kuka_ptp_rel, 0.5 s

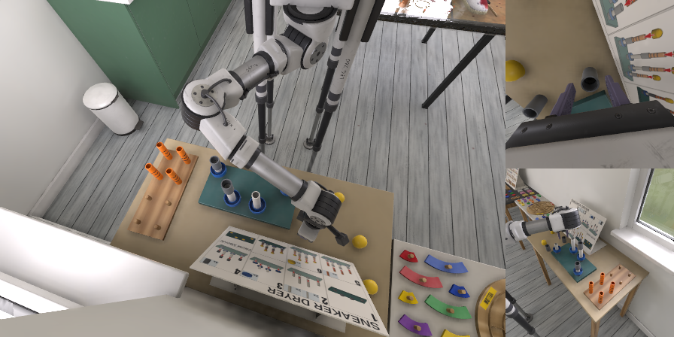R joints 40 99 -110 112 -89 68 1, 680 100 58, 0 0 -100, 94 -34 0, 56. Torso joints 670. Base. Camera 853 -4 815, -41 -13 -90, -19 98 -6

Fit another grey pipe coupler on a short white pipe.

PTP_REL {A1 -1.14, A2 -2.48, A3 -2.91, A4 -1.46, A5 -2.95, A6 -1.84, A7 0.61}
GRIP(37.7)
